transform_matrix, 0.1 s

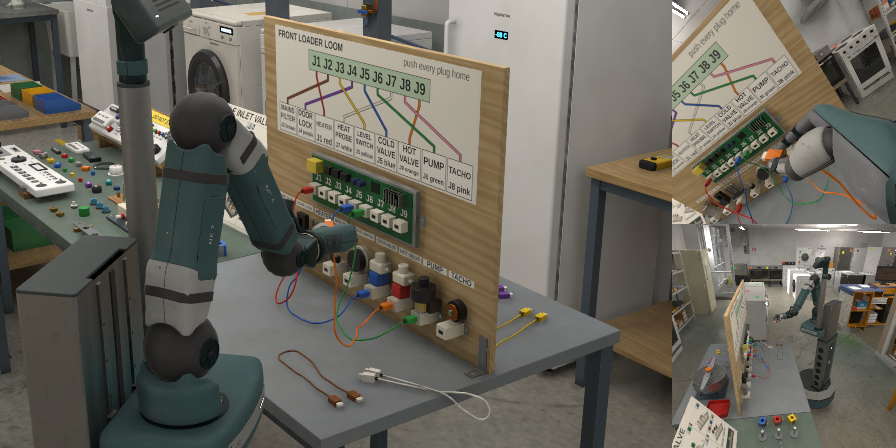R 192 516 320, -33 93 -18, 94 33 -6, 5, tips 15 31 124, 16 58 126, 6 44 63. Base. Camera 576 -1345 995, -19 93 -33, 98 20 -1
matrix: -0.005 0.943 -0.332 0.192 0.186 0.327 0.927 0.516 0.983 -0.057 -0.177 0.320; gripper: 0.005; thumb: 0.015 0.031 0.124; index: 0.016 0.058 0.126; middle: 0.006 0.044 0.063
base: 0.000 0.000 0.000

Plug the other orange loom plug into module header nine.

matrix: -0.006 0.942 -0.334 0.191 0.185 0.329 0.926 0.516 0.983 -0.056 -0.177 0.321; gripper: 0.000; thumb: 0.017 0.050 0.118; index: 0.019 0.040 0.118
base: -0.032 0.001 -0.065
